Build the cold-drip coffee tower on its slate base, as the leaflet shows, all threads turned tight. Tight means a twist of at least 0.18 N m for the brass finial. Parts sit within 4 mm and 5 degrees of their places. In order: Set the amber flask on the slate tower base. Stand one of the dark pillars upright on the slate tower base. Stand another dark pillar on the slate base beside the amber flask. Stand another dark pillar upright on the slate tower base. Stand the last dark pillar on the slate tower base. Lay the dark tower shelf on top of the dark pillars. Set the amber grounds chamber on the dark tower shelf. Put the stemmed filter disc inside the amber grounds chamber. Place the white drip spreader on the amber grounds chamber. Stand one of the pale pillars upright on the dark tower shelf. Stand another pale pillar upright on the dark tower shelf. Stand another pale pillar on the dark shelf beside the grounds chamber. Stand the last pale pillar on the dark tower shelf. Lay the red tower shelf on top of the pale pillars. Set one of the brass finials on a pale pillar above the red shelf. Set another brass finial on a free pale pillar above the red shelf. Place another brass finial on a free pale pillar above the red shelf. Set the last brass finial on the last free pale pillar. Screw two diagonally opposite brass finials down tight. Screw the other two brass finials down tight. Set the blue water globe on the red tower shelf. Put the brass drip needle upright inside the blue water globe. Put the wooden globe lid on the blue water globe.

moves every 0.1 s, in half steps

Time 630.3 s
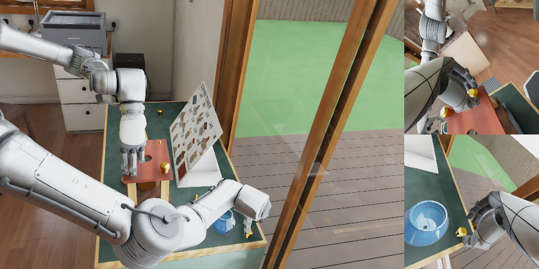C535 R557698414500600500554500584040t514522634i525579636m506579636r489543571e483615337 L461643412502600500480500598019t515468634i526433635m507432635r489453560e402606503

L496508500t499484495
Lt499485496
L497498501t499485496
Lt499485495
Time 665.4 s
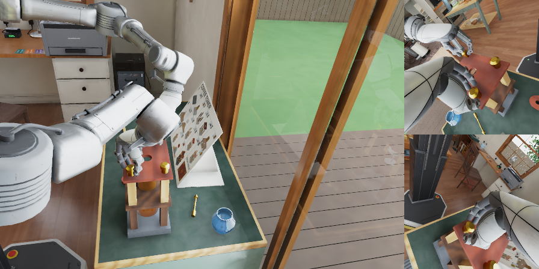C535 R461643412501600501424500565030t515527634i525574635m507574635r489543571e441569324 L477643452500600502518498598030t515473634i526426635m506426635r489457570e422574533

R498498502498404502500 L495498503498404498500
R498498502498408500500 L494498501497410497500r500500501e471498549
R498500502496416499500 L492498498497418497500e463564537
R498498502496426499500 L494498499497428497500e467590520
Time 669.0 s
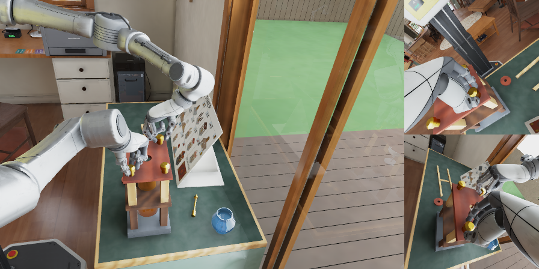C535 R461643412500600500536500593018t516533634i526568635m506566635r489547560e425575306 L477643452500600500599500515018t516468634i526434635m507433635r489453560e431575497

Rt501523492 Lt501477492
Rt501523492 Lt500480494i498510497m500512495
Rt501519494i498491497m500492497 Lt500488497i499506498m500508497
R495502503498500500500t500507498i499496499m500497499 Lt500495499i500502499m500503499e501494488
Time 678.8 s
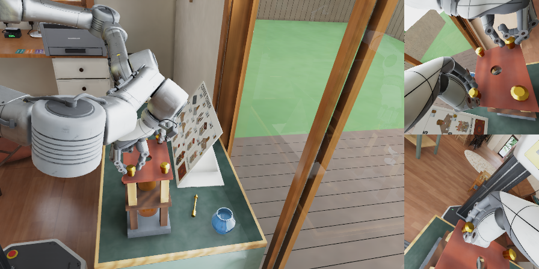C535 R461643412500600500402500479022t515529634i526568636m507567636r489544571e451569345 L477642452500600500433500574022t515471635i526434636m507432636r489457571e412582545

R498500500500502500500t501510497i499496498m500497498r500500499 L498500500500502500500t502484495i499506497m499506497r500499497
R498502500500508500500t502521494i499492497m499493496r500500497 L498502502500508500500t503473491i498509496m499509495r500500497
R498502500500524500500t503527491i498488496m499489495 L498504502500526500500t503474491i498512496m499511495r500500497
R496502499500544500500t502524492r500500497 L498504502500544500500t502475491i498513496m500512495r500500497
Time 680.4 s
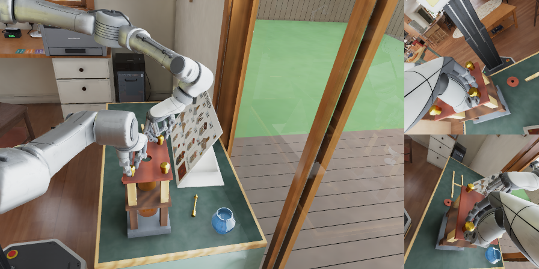C535 R461643411500600499519501598018t516533633i526567635m506567634r489546560e429568309 L477643452500600499595500531018t516467634i526434635m507432635r489453560e430575503

R495502503502544498500t501523492 L496502501502544500500t502475491
R497500503502526498500t501523492 L495502503502526500500t502476491
R497500503500512498500t501523492 L495504503502514498500t502476491
Rt501523492 Lt502476491
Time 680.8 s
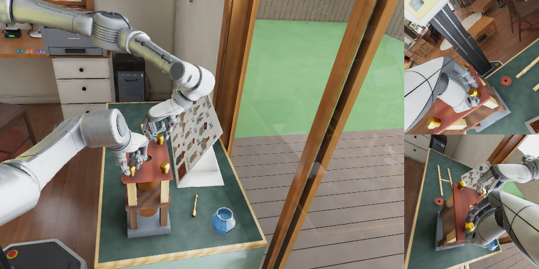C535 R461643412500600500536500593018t516533633i526567635m506567634r488546560e425574306 L477643452500600499599500514018t516467634i526434635m507432635r489453560e431575496

Rt501523492 Lt502476491
R498500502500500500500t501523492 Lt502476491
Rt501523492 Lt502476492
Rt501523492 L496498501500500500500t502476492
Rt501523492 Lt502475492
Rt501523492 Lt502475491
Rt501523492i497487495 Lt502475491
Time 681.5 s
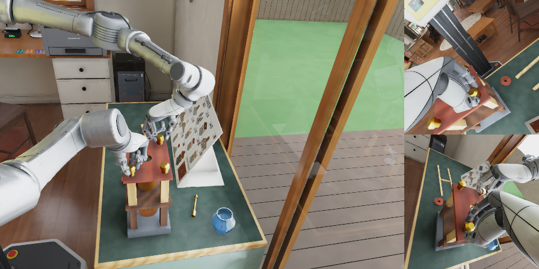C535 R461643412500600500536500593018t516533633i526567635m506567634r488546560e425574306 L477643452500600500599500514018t516468634i526434635m507432635r489453560e431575496

Rt501522493i497487496m500491497 Lt502476492m499511496
Rt500511497i499494498m500496498 Lt501488497i499506498m500505498
Rt500500499i501500500m500500499 L496502501t500501500i500499500m501500500e501496488
R496500501500498500500t500499500i501500500m500501500 L496502501500498500500m500499500e503490484
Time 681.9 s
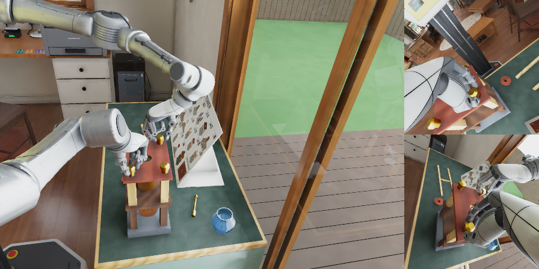C535 R461643412500600500536500593021t515531633i527568635m506568634r488546560e425574306 L477643452500600500599500514021t515469634i527433635m507431635r489453560e431574496

R496498501500496500500i500501500 L495498503500496500500i500499500e504488489
R498496502500486500500t500499500m500501500 L497498503500484500500t500500499i500499500m500499500e502494500
R497496503500470500500i500502500m500502500 L497496503500470500500t500501500i500498500m500498500
R497498503498448500500t500497500i500504500m500504500 L495496503500450500500t499504500i500494500m500495500r500501501
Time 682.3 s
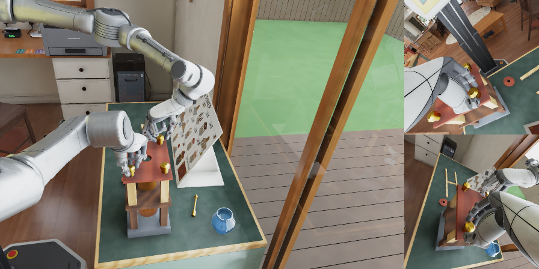C535 R461643411500600500521500598024t515530633i527570635m506570635r488546560e427571307 L477643452500600500596500529025t515471634i527430636m507429635r489453560e431572498

R500498502498428500500i500503500 L495496503500428498500i499494500r500502505
R500496502498416500500t500499500 L495498503498412500500t500502500i499496500r500503507
R497494503500408500500i499501500m500502500r500498504 L497498505498404500500r500503507
R495494505500402502500i499501500r501497507 L497498503498402500500r500501506
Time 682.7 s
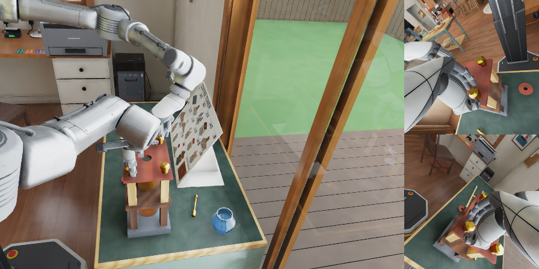C535 R461643411501600500461501592029t515528633i526573635m506573635r489545562e435562315 L477643452500600501560499580032t515473634i526426636m507425635r489457568e428574517

R493496505500400502500t500499501r501497507 L496496501498402500500
R495496503500400502500r500499506 L496498501496402499500e462486592
R496498501498400502500r500500504 L498498502498400498500r500500501
R498498502496404501500 L497498503498404498500
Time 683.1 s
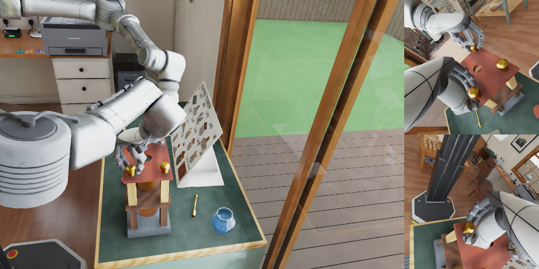C535 R461643412500600501410500544030t515527634i526574636m506574635r489543570e444567329 L477643452499600502493498600032t515473634i526425636m507425635r489456571e421570536

R498498502496412501500r500500502 L494498501497410497500e476486546
R498498502498418500500 L492498498497418497500e469544538
R498498500498428500500 L493498496497428497500e470576526
R498498500496440499500 L496498499498440498500
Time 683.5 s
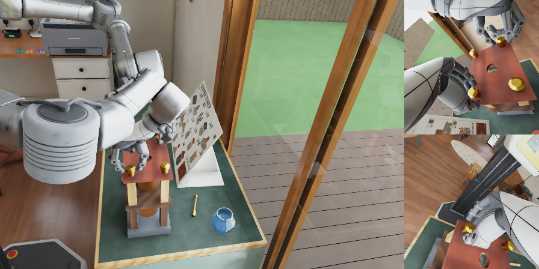C535 R461643412500600501401500490030t515527634i526574636m506574635r489543571e450569342 L477643452500600500441499581032t515473634i526425636m507425635r489456571e415575545

R498498500496464499500 L498498500498464498500
L498498498
hold
hold
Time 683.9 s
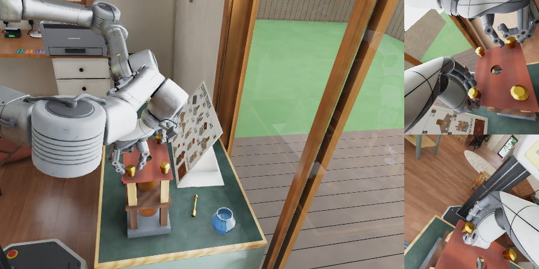C535 R461643412500600500402500479030t515527634i526574636m506574635r489543571e451569345 L477643452500600500433500574032t515473634i526425636m507425635r489456571e413579545

hold
hold
R498500502t501504500i500496500m500498501 Lt500498500i500504500m500504500
R497500503500500498500t501505500i500495500m500496501 L498498502t501496500i500505500m500505500
Rt501505500i500495500m500496500 Li500505500m500505500
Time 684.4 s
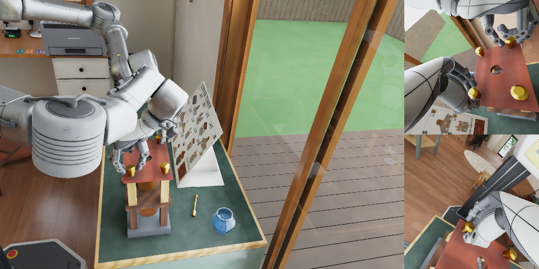C535 R461643412500600500402500479025t515530634i526571636m506572636r489543571e451569346 L477643452500600500433500574027t515471634i526429636m507428635r489456571e413579545

Rt501504500i500494500m500494500 Lt500497501i500506500m500505500
R498498500t500499500i500499500m500494500 Lt500500501i500506500m500505500
Lt500502500i500506500m500503500
R498500500500502500500t501506499i499495499m500498499 L498500502500502500500t501490497i499504498m500504498r500500499
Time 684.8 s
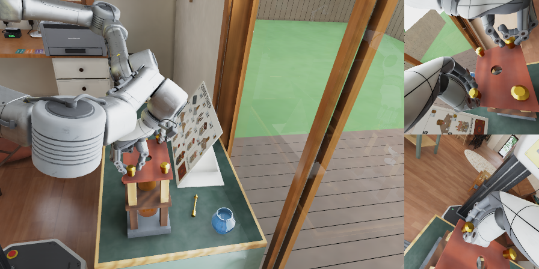C535 R461643412501600500402500479022t515529635i526569636m506566636r489543571e451569346 L477643452500600500433500574022t515472635i526434636m507433636r489456571e413579545

R498500500500508500500t502517496i499491498m500495497r500501497 L498502502500508500500t502479494i499506497m499507497r500500497
R498502500500524500500t502522494i499489497m500493496r500500497e496498489 L496504501500526500500t503471491i498510496m499510495
R498504500500544500500t502520494r500500497 L496504499500544500500t503474491i498512496r500500497
R498502498500564500500t502521493i498488496m500491496r500500497 L498504502502562500500t502475492i498513496m500512495r500500497
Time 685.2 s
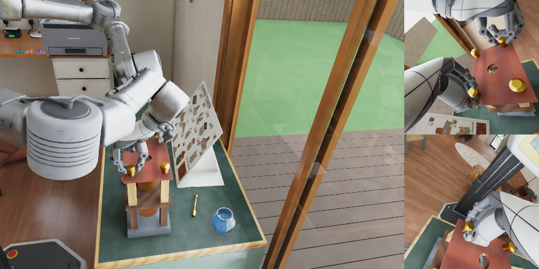C535 R461643412501600500400501496018t515532634i527567636m507566635r489543568e450569343 L477643452500600500447500585019t516468634i526433635m506433635r489456568e415575545

R498502498502578500500t503525492i497486496m499490496r500500497 L500504500502576500500t502476492i498514495r500500497e530464464
R498502498502588500500t503527490i497485495m499489495r500500497 L500504500502586500500t502476492r500500497
R498502498502592500500t503527491r500501497e464492429 L498502500500594502500t502476491r500499497
R498502500502594500500t503527491r500501497 L496502499500596502500t502476492i497513496r500499497
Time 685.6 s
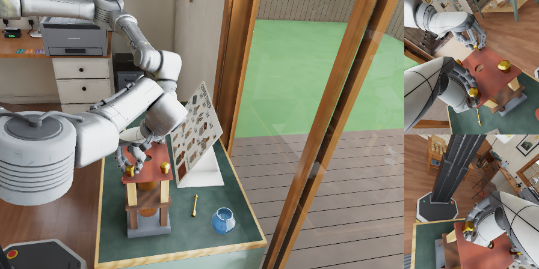C535 R461643412501600499415501553017t516533634i527567636m506566635r489544565e444568329 L477643452501600501503499600018t516468634i527434635m507433635r489456564e420571537

R498502500502594500500t503526491m500490496r500501497 L496502499500596502500t502476492r500499497
R496502499502594500500t503526491e456484436 L496502499500596502500t502476492r500499498
R497502497502594498500t503526491r500501498 L494502499502594502500t502476491
R497502497502594498500t503526491 L496502499502594500500t502476491r500498499
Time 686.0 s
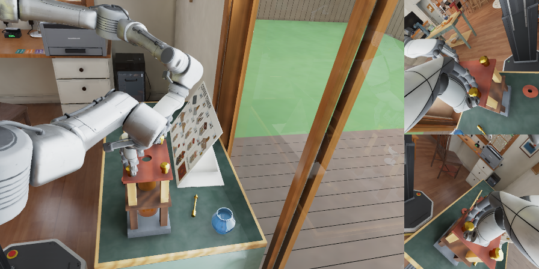C535 R461643412500600499467501594017t516533634i527567636m506565635r489545561e436563316 L477643452501600499565500576018t516468634i526433635m507433635r489455561e427575518

R494502501502590500500t503526491r500502499e457524452 L496502499502592500500t502476491e525496381
R491502502502580500500t503526491 L496502501502582500500t502476492
R493502503502566498500t503526490 L498502502502566500500t502476492
R495502503502546498500t503526490i496484494 L497502503502544500500t502476492
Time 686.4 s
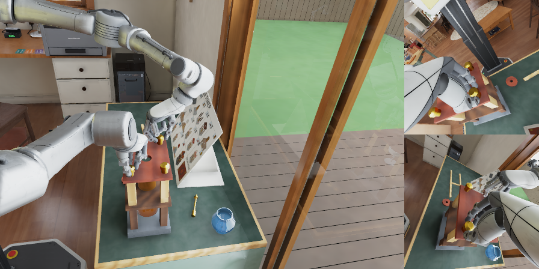C535 R461643411500600499523501597017t516533634i527567636m506565635r489547560e428570308 L477643452500600499596500528018t516468634i526434635m507433635r489453560e431574500

R495500505502528498500t503526490 L495502503502528498500t502476492
R497500505500514498500t503526491 L495502503502514498500t502476492
Rt503526491 Lt502476492
Rt503526491 Lt502476492
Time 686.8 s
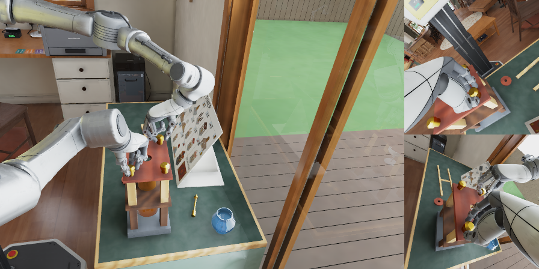C535 R461643412500600500536500593017t516532634i526567636m506565635r489547560e426574306 L477643452500600499599500515019t516468634i526434635m507433635r489453560e431574496

Rt503526491 Lt502476492
Rt503526491 L496498501500500500500t502476492
Rt503526491 Lt502476492
Rt503526491 Lt502475492
Rt503526491 Lt502475492
R496500501t503526491 Lt502475492
Rt501514496i498492497m500495498 Lt501487497i499507498m500506498
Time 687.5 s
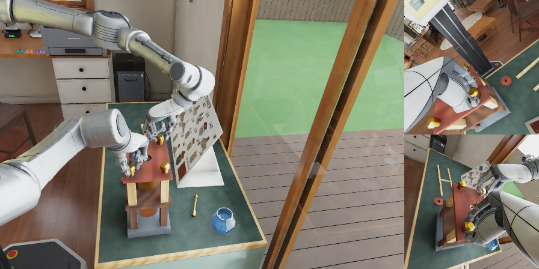C535 R461643412500600500536500593017t516532634i526567636m506565635r489547560e425574306 L477643452500600500599500515019t516468634i526433636m507433635r489453560e431574496

R495502503t500499500i500499500m500499500 L495500503t500500499i500501500m500501500
R495500503500498500500i500501500m500501500 L495500503500498500500t500501500i500499500m500499500
R496498501500496500500 L497500503500496500500
R498496502500486500500t500501500i500501500m500501500 L498498502500486500500t500499500i500499500m500499500
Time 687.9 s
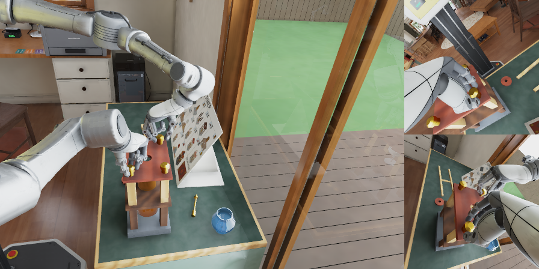C535 R461643412500600500534500594021t515530634i526569636m506567635r489547560e425573306 L477643452500600500598500518023t515470634i526432636m507432635r489453560e431574496

R498496502500472500500t500499500i500501500m500501500 L496496501500472500500t500500499i500499500m500499500
R498498502498452500500t499496500i500505500m500505500 L495498503500452500500t499504500i500495500m500495500
R500498502498430500500t499495500i499506500m500508500r500498505 L495498503500430500500t499505500i499493500m500494500r500502505e490506565
R500496502498414500500t500497499i499504499m500506500r500497507 L497498503500414500500t499503501m500496500
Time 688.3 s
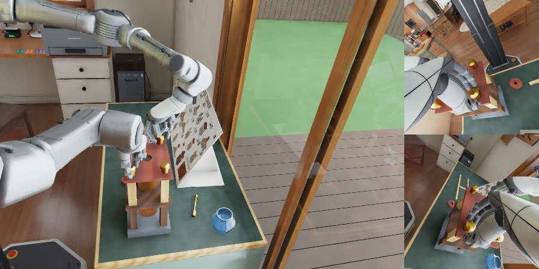C535 R461644411501600500494501600031t514526634i526574636m506573635r489545563e430564310 L477643452500600501584500554032t515474634i526426636m507426636r489455563e430575506

R497494505500402500500t500500499r500497507 L497498505498400498500t500500501i499498500r500501506
R495494505500390502500t500501500m501500500r500499506 L497496503498390498500t500498500r500501506e465502617
R495494505500386502500i500499500 L495496503498386500500r500501505
R495496503498386502500 L495498503498386500500r500501504
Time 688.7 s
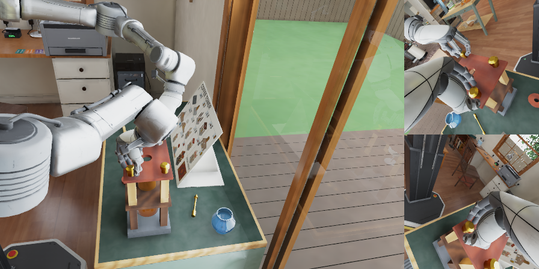C535 R461643412501600501426500568031t515526634i525574635m507574635r489544570e440564322 L477643452500600502521498598031t515473634i525425636m507426636r489456570e423575529

R496498501498392502500t500501500r500500501 L496498501497392497500i500501500e462476582
R496496501498402502500 L496496501497402497500
R496498501496410499500 L492496498497412497500e468530542
R498498502496420499500 L493498496497422497500e464586527
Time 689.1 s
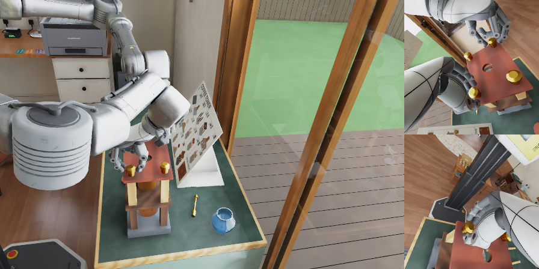C535 R460643412500600501400500505031t515527634i525574635m507574635r489544571e449568338 L477643452499600501455498589031t515473634i525426636m507426636r489456571e416572543

R500498502496432499500 L496500499497432497500e469590512
R500498502496456499500 L498498502498456498500
R498500500 L498498500500482498500
R497500497498496500500 L498498498500496498500
